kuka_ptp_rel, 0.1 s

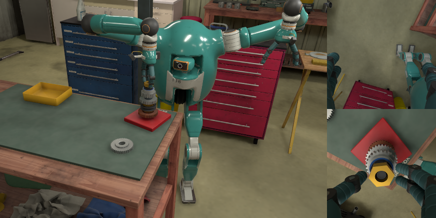R joints 118 73 -76 111 -68 94 48, 433 -185 198, 0 0 -100, -96 -30 0, 45, tips 0 -32 146, 12 30 146, -12 30 147. L joints 112 112 -63 115 -60 111 -55, 327 404 279, -1 0 -100, 0 -100 0, 126, tips 0 75 145, 12 -74 147, -12 -74 147. Torso joints 440. Base. Camera 1592 -148 698, -88 2 -48, 0 100 4

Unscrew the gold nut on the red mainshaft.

R: PTP_REL {A1 0.58, A2 0.07, A3 -0.79, A4 -0.08, A5 0.17, A6 -0.36, A7 12.23}
R: GRIP(45.2)
L: PTP_REL {A1 0.03, A2 -0.08, A3 0.03, A4 -0.08, A5 -0.01, A6 0.05, A7 0.03}
